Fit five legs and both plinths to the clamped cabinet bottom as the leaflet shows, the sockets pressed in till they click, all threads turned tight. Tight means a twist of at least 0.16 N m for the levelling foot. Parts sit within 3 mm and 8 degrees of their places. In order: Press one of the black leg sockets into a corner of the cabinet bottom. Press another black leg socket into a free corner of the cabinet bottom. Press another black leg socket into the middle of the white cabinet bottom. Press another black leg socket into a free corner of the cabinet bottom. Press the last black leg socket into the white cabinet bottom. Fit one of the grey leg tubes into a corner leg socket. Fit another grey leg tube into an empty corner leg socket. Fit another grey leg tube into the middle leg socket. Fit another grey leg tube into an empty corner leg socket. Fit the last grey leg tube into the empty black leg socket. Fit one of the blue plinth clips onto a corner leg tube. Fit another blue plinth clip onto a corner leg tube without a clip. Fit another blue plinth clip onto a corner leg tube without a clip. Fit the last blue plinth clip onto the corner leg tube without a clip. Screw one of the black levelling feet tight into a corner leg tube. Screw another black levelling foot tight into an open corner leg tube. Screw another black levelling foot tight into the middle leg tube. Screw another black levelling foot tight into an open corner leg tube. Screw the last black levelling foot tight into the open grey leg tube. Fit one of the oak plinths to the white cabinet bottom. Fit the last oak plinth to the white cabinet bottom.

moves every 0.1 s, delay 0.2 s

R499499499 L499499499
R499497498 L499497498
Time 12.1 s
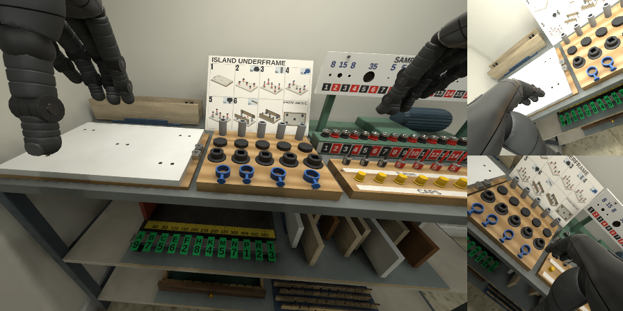C532 R556514297500600500489500599096t515488623i521606624m504606625r487607622l472604602e618514252 L469513290500600500511500401096t515512623i521394624m504394625r487393622l472396602e404499244 E494509

R499493497e499498504 L500493497e501499504
R500486496501500500500e498494505 L500487496501500500500e502495505
R500481496e498488503 L500481496e502490504
R500478496501500500500e498483500 L499478496501500500500e502485502
R499474497e498478499 L500474497e503481500
R499471498e497475498 L499471498e504478499
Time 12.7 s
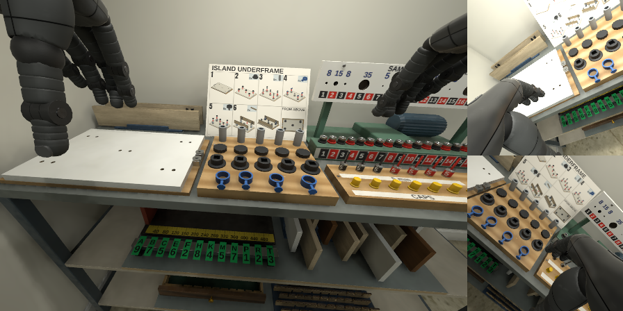C531 R556515299500600501489499599096t515488623i521606624m504606625r487607622l472604602e617516256 L469513292500600501511501401096t515512623i521394624m504394625r487393622l472396602e404502248 E494509

R499469499e496474498 L499470499e505477498
R500471499e496475497 L499471499e504478497
R499474499e497476496 L500474499e504479497
R499478499e499478495 L500478499e502480496
R499477499501500500500e499478495 L500478500e502480496
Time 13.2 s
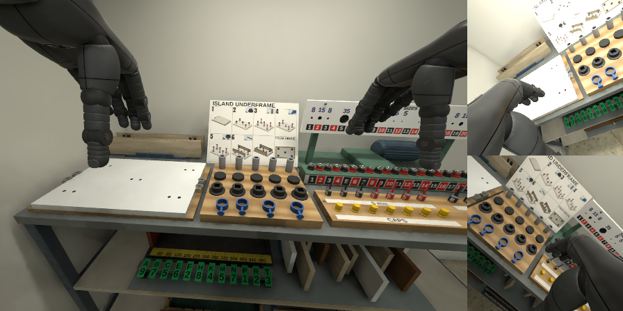C525 R555519310499600501489499599096t515488623i521606624m504606625r487607622l472604602e614523267 L467518303500600501511501401096t515512623i521394624m504394625r487393622l472396602e405510259 E494509

R500476500e499477495 L499476500501500500500e502479496
R499474499e498475495 L499475499e503479496
R499476499e498476495 L499477499e502480496
R499478499e498477495 L499478499e503480496
R499479500e498479496 L499478500500500500500e503481497
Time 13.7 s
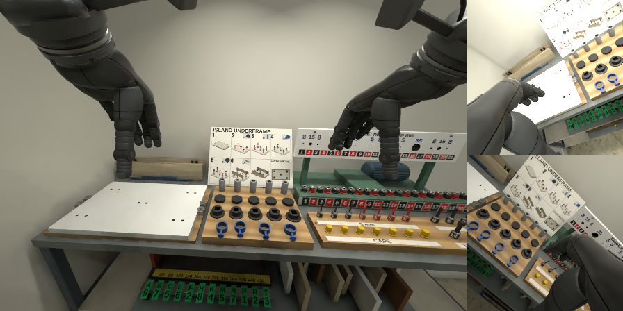C520 R553524321499600502489498599096t515488623i521606624m504606625r487607622l472604602e612527275 L466523314500600501511501401096t515512623i521394624m504394625r487393622l472396602e405516267 E494509

R499479500e498479496 L499479499e503481497
R499478500500500500500e498479496 L499479499e503481497
R499478499e498479496 L499479499e503481497
R499478499e498479497 L499478500e503482498
R500477499e498478497 L499478500500500500500e503481498
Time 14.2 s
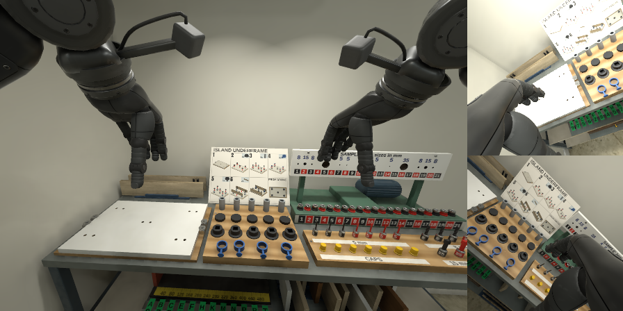C517 R552528329500600501489499599096t515488623i521606624m504606625r487607622l472604602e611530281 L465526322500600501511501401096t515512623i521394624m504394625r487393622l472396602e405520273 E494509

R500477500e498477497 L499477500e504480498
R499478500e499478497 L500478499e503481498
R499477500e498477497 L499477499e503480498
R499477500e498477497 L499477500500500500500e503481499
R499477499500500500500e498478498 L499477500e503481499
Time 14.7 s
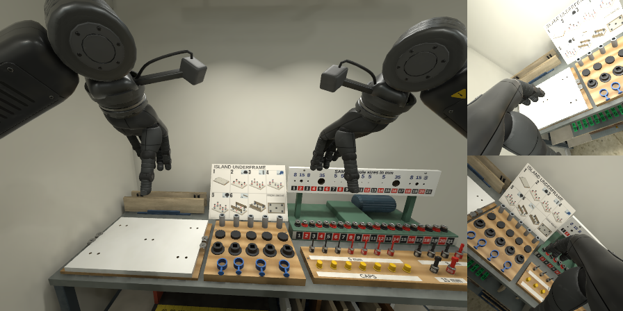C514 R551530337500600501489499599096t515488623i521606624m504606625r487607622l472604602e609533287 L464529330500600501511501401096t515512623i521394624m504394625r487393622l472396602e406524279 E494509

R499477499e497478499 L499477500e504481500
R499477499e498478499 L499478500e503482500
R499477500e498478499 L499477499e504483501
R499478500500500500500e498479500 L499478499500500500500e504484502
R499481500e499481500 L499481499499500500500e503486503
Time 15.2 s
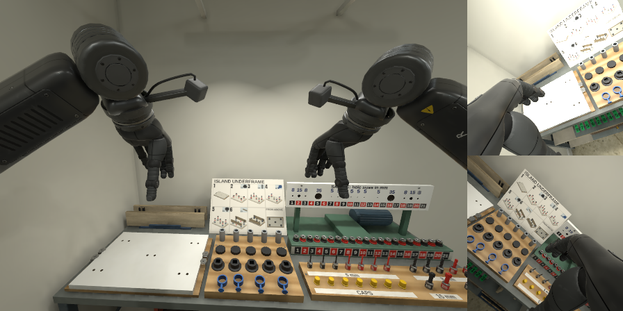C512 R551533343500600501488499599096t515488623i521606624m504606625r487607622l472604602e607535291 L463531336500600501512501401096t515512623i521394624m504394625r487393622l472396602e407528284 E494509

R499485499e500484500 L499485500e502489503
R499490499e500490500 L499491500e502495504
Re499497501 Le502501504
R500497499500500500500
hold
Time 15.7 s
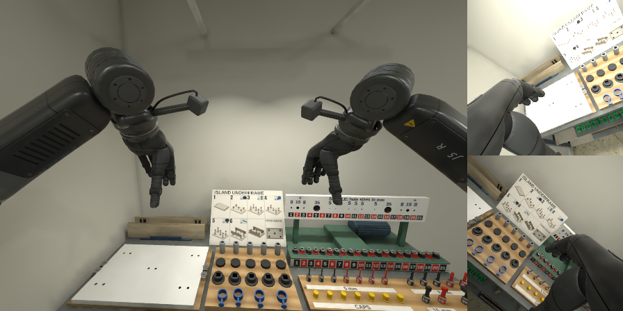C510 R550536347500600500488500599096t515488623i521606624m504606625r487607622l472604602e607538294 L463534340500600500512500401096t515512623i521394624m504394625r487393622l472396602e408532289 E494509

hold
hold
hold
hold
L500500499
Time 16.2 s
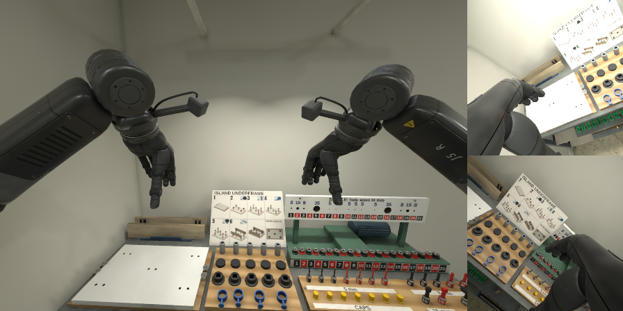C510 R550536347499600500488500599096t515488623i521606624m504606625r487607622l472604602e607538295 L463534340500600500512500401096t515512623i521394624m504394625r487393622l472396602e408533290 E494509

L501503500500501500500
L501508501499502500500
L502512502498502500500e502512507
L502516503498502499500e502517509
L504521504497503499500e501520509
L504525504497504499500e500521508
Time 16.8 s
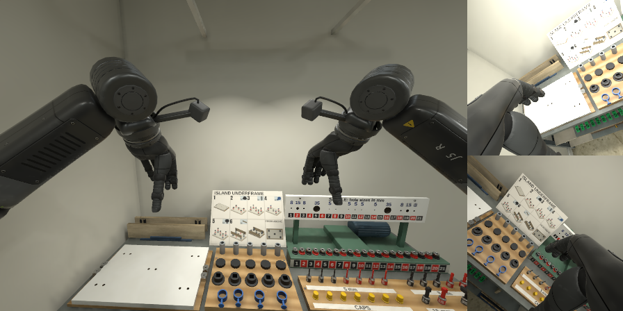C510 R550536347500600500488500599096t515488623i521606624m504606625r487607622l472604602e607538295 L464537340500600498510498400096t515512623i521394624m504394625r487393622l472396602e408535291 E494509

L505528504497505499500e501525509
L506532504496505499500e503529510
L507536503495505499500e504532510
L507540502495506498500e502536509
L508542501495506497500e502542507
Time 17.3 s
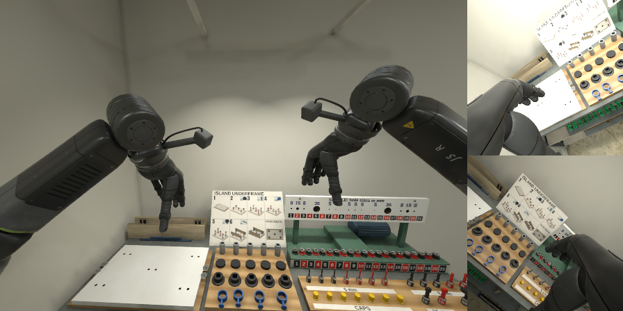C510 R550536347500600500488500599096t515488623i521606624m504606625r487607622l472604602e607538295 L466550343501600493503493400096t515512623i521394624m504394625r487393622l472396602e409547295 E494509

L508544499495506497500e502544505
L509547497495506496500e504548503
L509549495495506496500e504550500
L508551493495505495500e505552497
L508552490494505495500e505554493
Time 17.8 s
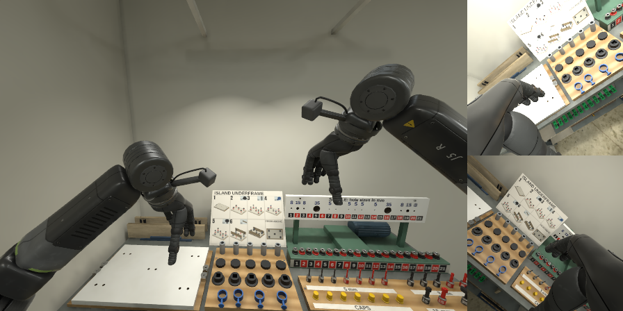C510 R550536347500600500488500599096t515488623i521606624m504606625r487607622l472604602e607538294 L471571343504599484493484401096t515512623i521394624m504394625r487393622l472396602e410567298 E494509

L508553488494505494500e506556489
L508552485494504493500e507556485
L507553482494503493500e507557480
L506552479494502493500e507557475
L504551476495502493500e508555470
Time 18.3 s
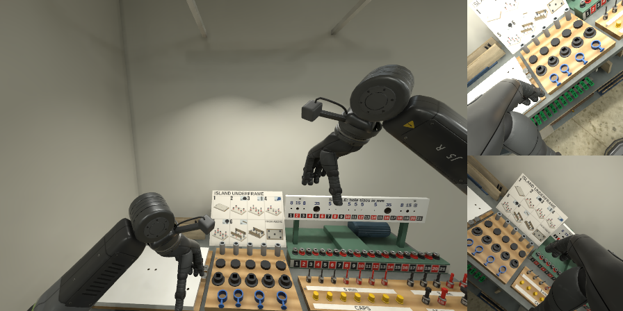C510 R550536347499600500488500599096t515488623i521606624m504606625r487607622l472604602e607538294 L476597338512596474483476404096t515512623i521394624m504394625r487393622l472396602e413593294 E494509

L503550474494501493500e509553465
L503549471494499493500e510551460
L502548469494498493500e510548456
L500546467494497493500e510545453
L498544466494497494500e511540449
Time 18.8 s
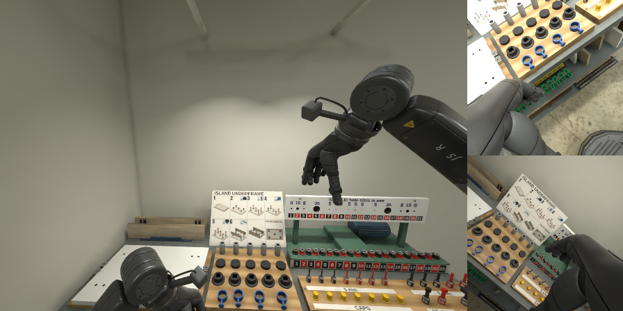C510 R550536347499600500488500599096t515488623i521606624m504606625r487607622l472604602e607538295 L479622327523591465477470407096t515512623i521394624m504394625r487393622l472396602e417620279 E494509

L497542464494496495500e511536446
L495540462494495495500e511531444
L494538460493494496500e511526443
L492535459493494497500e511521442
L491532459493494499500e511515443
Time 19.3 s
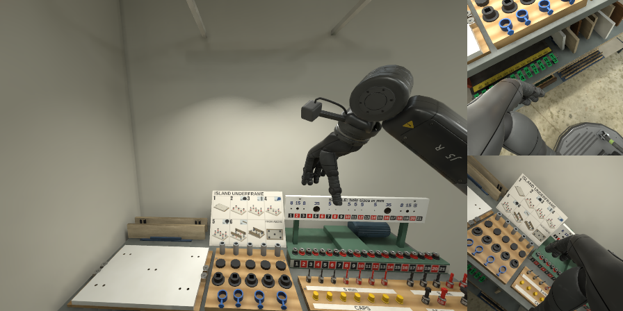C510 R550536347499600500488500599096t515488623i521606624m504606625r487607622l472604602e607538295 L478643310534584458480463409096t515512623i521394624m504394625r487393622l472396602e422639254 E494509

L490530458493493499500e511511442
L490527458494493500500e511507444
L489525457494494501500e510503445
L488522458493494502500e510499448
L488519459493494502500e509496451
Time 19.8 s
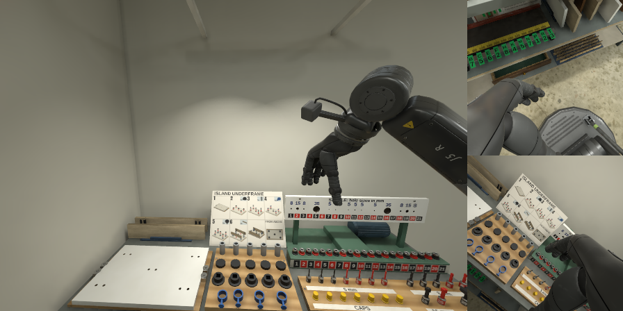C510 R550536347499600500488500599096t515488623i521606624m504606625r487607622l472604602e607538295 L475659290542578453489453412096t515512623i521394624m504394625r487393622l472396602e428646226 E494509

L488517461494495502500e509493454
L488515462494495503500e508491457
L487512464494495503500e508489460
L488509466494496503500e507489465
L489507469495497503500e506488468
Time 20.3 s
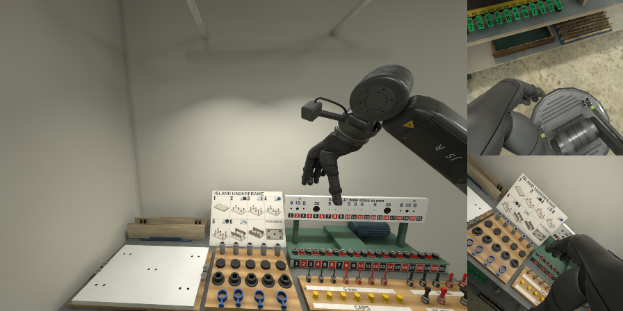C510 R550536347499600500488500599096t515488623i521606624m504606625r487607622l472604602e607538295 L469668271544574449499444417096t515512623i521394624m504394625r487393622l472396602e432644202 E494509

L490506472495497504500e505488472
L491505475495497503500e504488476
L492504478496498503500e504490479
L493502482497499502500e503491483
L494502485497499502500e503493486
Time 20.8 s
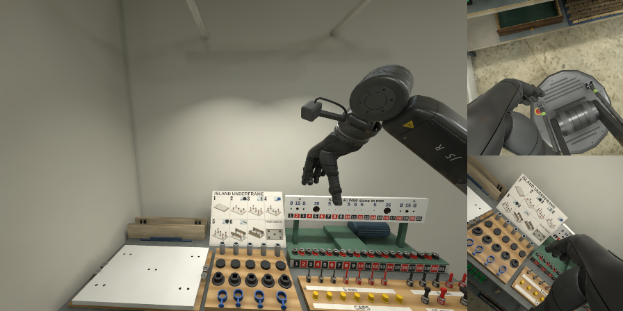C510 R550536347499600500488500599096t515488623i521606624m504606625r487607622l472604602e607538295 L464672256544572446507437422096t515512623i521394624m504394625r487393622l472396602e435638187 E494509

L495501489498499502500
L497501493
L498500497499500500500
L499499500499500500500
hold
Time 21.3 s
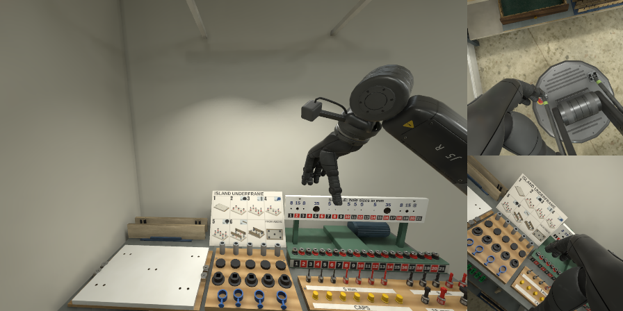C510 R550536347499600500488500599096t515488623i521606624m504606625r487607622l472604602e607538295 L462673248542571444511435425096t515512623i521394624m504394625r487393622l472396602e436634180 E494509

hold
hold
hold
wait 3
R494508498496502508500e507502495
R490517493492505517500e514510492
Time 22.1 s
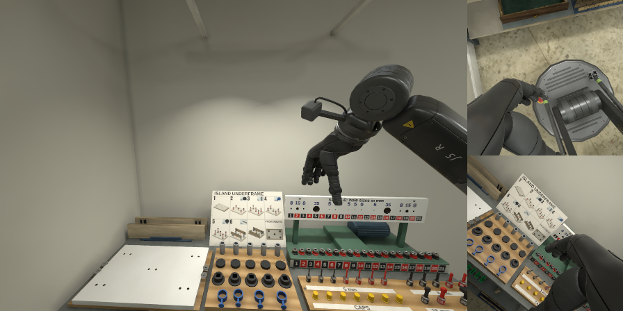C510 R550535347500600500488499599096t515488623i521606624m504606625r487607622l472604602e607538295 L462673248542571444511434425096t515512623i521394624m504394625r487393622l472396602e436635180 E494509

R484526485485509529500e521521489
R480531478478513538500
R478528473472516541500
R480522470469517540500
R481514469466518537500
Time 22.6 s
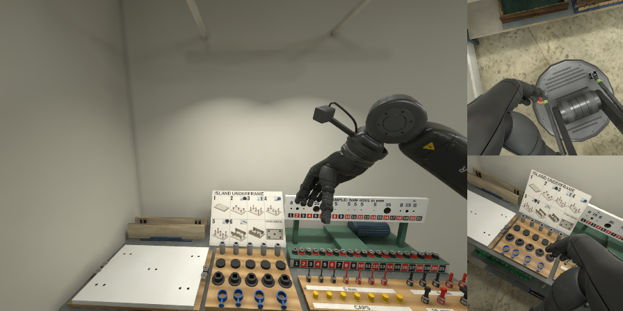C510 R542546339459589482498519598096t515488623i521606624m504606625r487607622l472604602e614545292 L462673248542571444511434425096t515512623i521394624m504394625r487393622l472396602e436635180 E494509

R484509470463519535500
R486503472461520532500
R489500475459519530500
R492497478458519528500
R495496482456519527500
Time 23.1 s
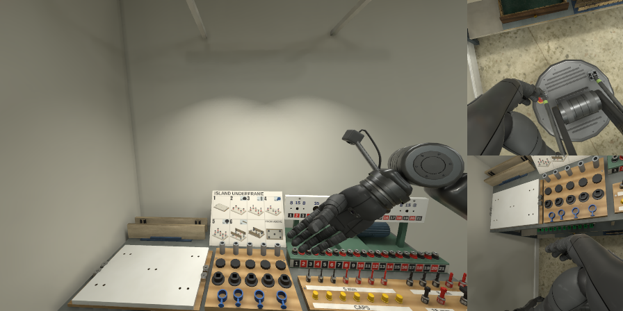C510 R533549324412533467499571570096t515488623i521606624m504606625r487607622l472604602e625559281 L462673248542571444511434425096t515512623i521394624m504394625r487393622l472396602e436635181 E494509

R498494487456519525500
R501494492456518524500
R504495497455518523500
R507496501455518523500
R510498504455518523500
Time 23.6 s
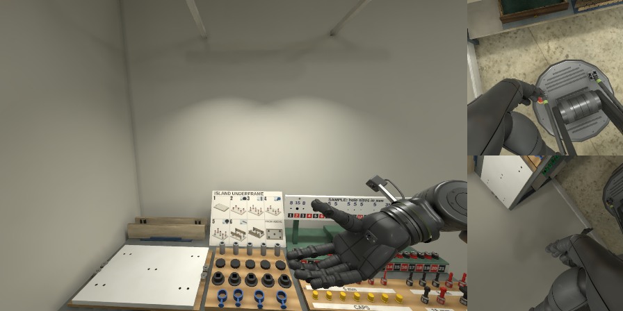C510 R532545318403475496474596509096t515488623i521606624m504606625r487607622l472604602e632564267 L462673248542571444511434425096t515512623i521394624m504394625r487393622l472396602e436635181 E494509

R513500507456518522500
R517503510456518523500
R520506513457518523500
R524510514457518524500
R527513515458519525500
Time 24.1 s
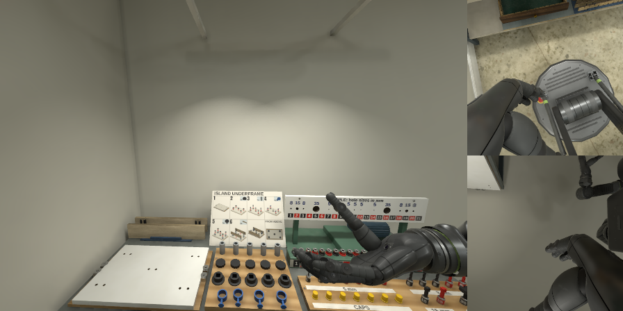C510 R539544323425458552435564459096t515488623i521606624m504606625r487607622l472604602e637564250 L462673248542571444511434425096t515512623i521394624m504394625r487393622l472396602e436635181 E494509

R532516517460521526500e500497465
R536519521463523526500
R543520530467529524500
R548522538470534521500
R553526537472537519500
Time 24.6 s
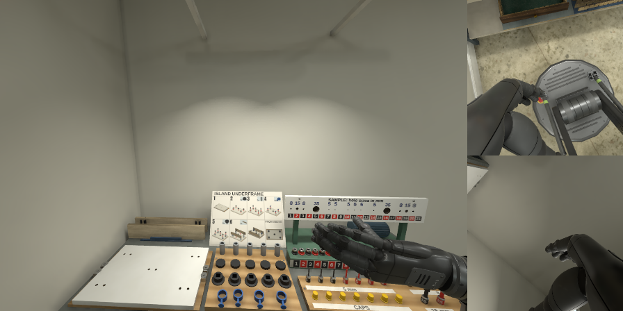C510 R557553333465484592406500465096t515488623i521606624m504606625r487607622l472604602e637562234 L462673249542571444511434425096t515512623i521394624m504394625r487393622l472396602e436635181 E494509

R556530531472537518500
R558533521474538520500e500512495
R558533514476538521500e500510498
R549526507483533519500
R535517502488524514500
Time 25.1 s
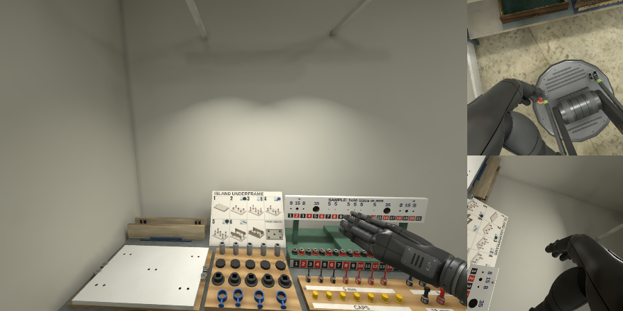C510 R586569347523529593412466533096t515488623i521606624m504606625r487607622l472604602e637565230 L462673249542571444511434425096t515512623i521394624m504394625r487393622l472396602e436635181 E494509

R518508501494514508500
hold
hold
hold
hold
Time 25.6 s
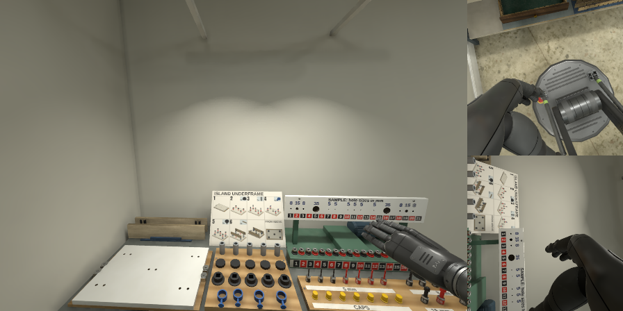C510 R599577347541548577432459561096t515488623i521606624m504606625r487607622l472604602e637568230 L462673249542571444511434425096t515512623i521394624m504394625r487393622l472396602e436635181 E494509

hold
R498498502
hold
R498499502
R498499502
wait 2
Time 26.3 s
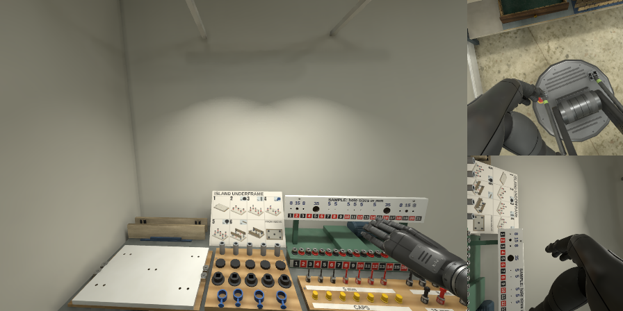C510 R599576348541548578432459561096t515488623i521606624m504606625r487607622l472604602e637568230 L462673249542571444511434425096t515512623i521394624m504394625r487393622l472396602e436635181 E494509

R507508498496507505500
R517517494490514511500
R528531485483525519500
R535541476477534524500
R535548464474539526500
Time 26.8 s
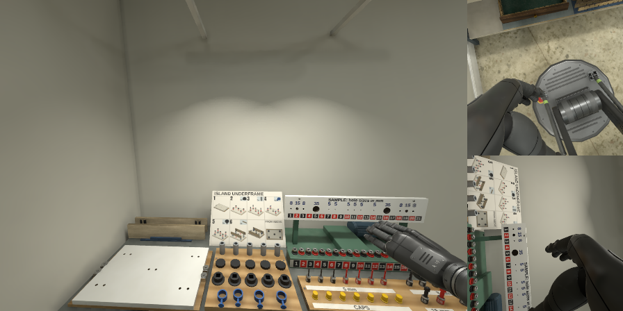C510 R602579346544554572440459568096t515488623i521606624m504606625r487607622l472604602e637568230 L462673249542571444511434425096t515512623i521394624m504394625r487393622l472396602e436635181 E494509

R527547458474540527500e501502499
R504542460477535533500
R480534469483528539500
R471524478488522536500
R476515485492516526500
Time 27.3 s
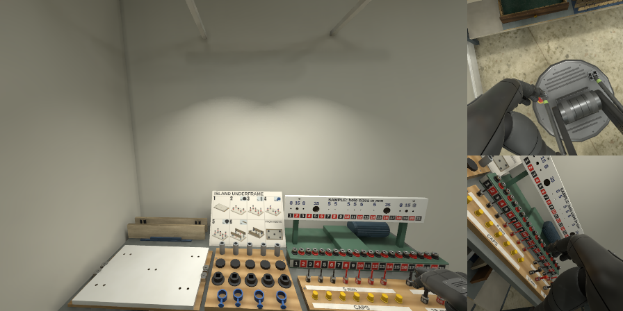C510 R615602328536592516506480598096t515488623i521606624m504606625r487607622l472604602e637568230 L462673249542571444511434425096t515512623i521394624m504394625r487393622l472396602e436635181 E494509

R486507492495509514500
hold
hold
R499499502500500500500
hold
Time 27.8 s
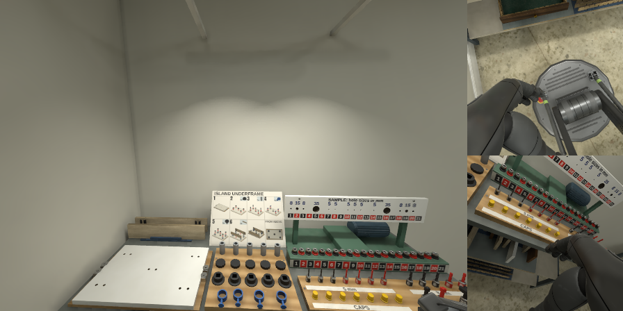C510 R605610320500600499533501594096t515488623i521606624m504606625r487607622l472604602e637568230 L462673249542571444511434425096t515512623i521394624m504394625r487393622l472396602e436635181 E494509

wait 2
Ri501500500r500492501l500499501
Ri502500500m501500500r500462496l502480507
Rm502500500r502437471l505448499
Ri502500500m502500500r502446450l507437471
Rr502472451l505457452
Rr501495472l502486460
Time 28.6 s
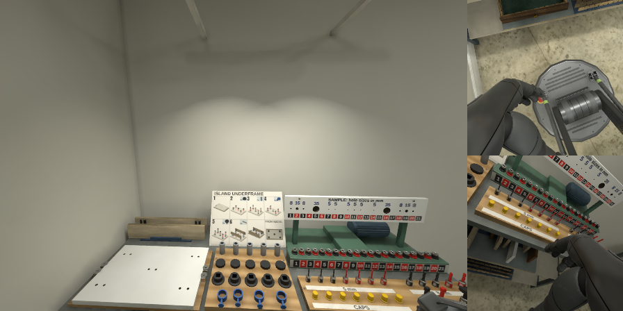C510 R605610320500600499533500594096t515488623i523605624m505606625r487568617l474582609e637568230 L462673249542571444511434425096t515512623i521394624m504394625r487393622l472396602e436635181 E494509

Rl500500484
Rr500501497l501500498
Rr500500498l501500498 B502501502
B508504509
R498499501l500501497 B517510518
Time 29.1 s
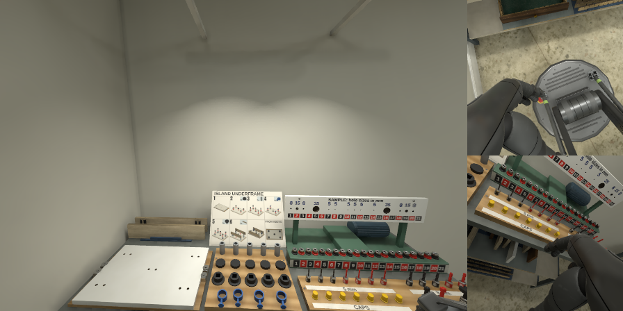C510 R605610320500600500533500594096t515488623i524605624m506606625r490540567l478538563e637568230 L462673249542571444511434425096t515512623i521394624m504394625r487393622l472396602e436635181 E494509

B526516528
B534521537
L497500503 B542525546
B548529553
B552532558
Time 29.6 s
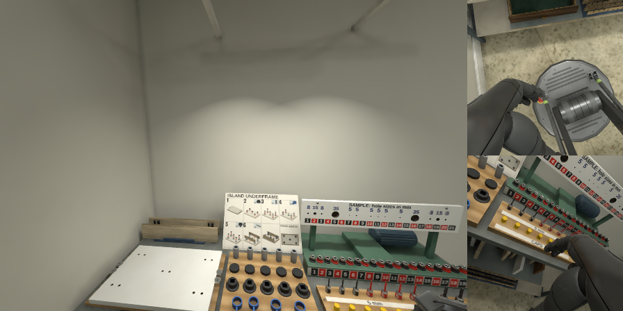C510 R604610321500600500533500594096t515488623i524605624m506606625r490540566l479539560e636568232 L461673250542571444511434425096t515512623i521394624m504394625r487393622l472396602e435635183 E494509

B556535563
B559538567
B560539568
B560539568
B560538567
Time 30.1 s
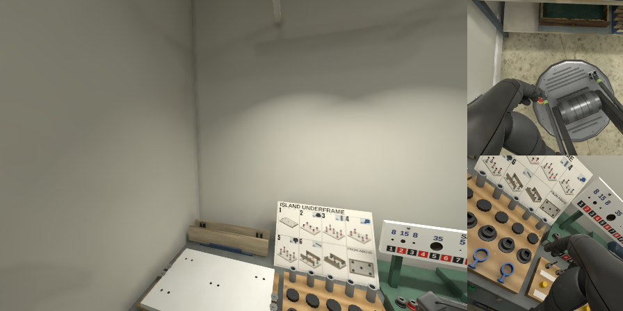C510 R604610320500600499533501594096t515488623i524605624m506606625r490540566l479539560e636568230 L461673249542571444511434425096t515512623i521394624m504394625r487393622l472396602e435635182 E494509

B557536564
B553533559
B547529552
B541525545
B534521538
